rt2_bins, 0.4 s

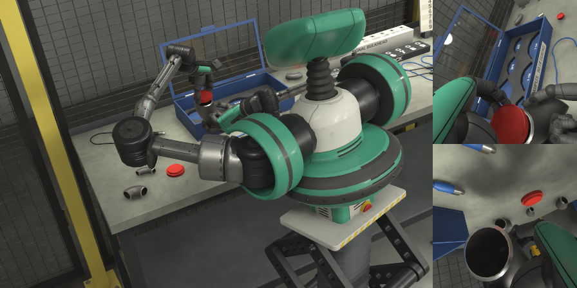R 521 -13 144, 100 7 2, -3 70 -71, 48, tips 17 19 124, 26 80 125, 5 84 126, -10 43 55, -22 42 50. L 520 14 223, 12 2 -99, -47 88 -4, 54, tips 15 -13 124, 24 -81 125, 7 -82 125, -10 -42 56, -22 -42 51. Base. Camera -673 829 977, 68 -48 -55, -63 -77 -11

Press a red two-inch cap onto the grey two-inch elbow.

0 128 128 128 128 128 128 167 128 128 128 128 128 128 128 128 128 128 128 128 128 128 128 129 128 125 127 134 128 151 128 128 128 128 128 128 128 128 128 128 128 128 128 128 128 128 128 128
